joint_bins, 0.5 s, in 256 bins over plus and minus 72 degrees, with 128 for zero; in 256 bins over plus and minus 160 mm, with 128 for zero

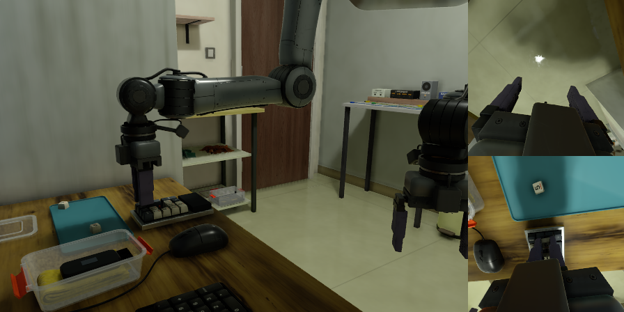R joints 1 0 49 93 4 -94 -12, 298 -549 54, 1 0 -100, -66 -75 -1, 17. L joints -1 1 -44 90 8 -88 36, 321 -10 19, 0 0 -100, 0 -100 0, 94. Torso joints 516. Base. Camera 910 -208 308, -94 -23 -24, -23 97 -1

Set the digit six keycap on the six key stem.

122 122 128 136 130 129 131 32 128 128 128 128 128 128 128 255 128 128 128 128
